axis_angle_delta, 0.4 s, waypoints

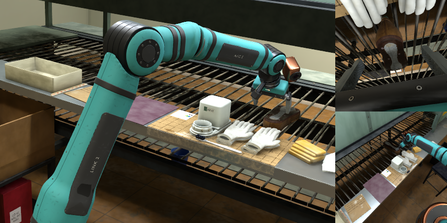R 498 -792 100, 37 -36 -85, 70 71 0, 110. Camera -862 -50 625, 90 -24 -36, -23 -97 7

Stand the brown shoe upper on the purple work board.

position: 0.9 -1.1 -1.6; rotation: -0.70 -0.21 -0.68 0.9
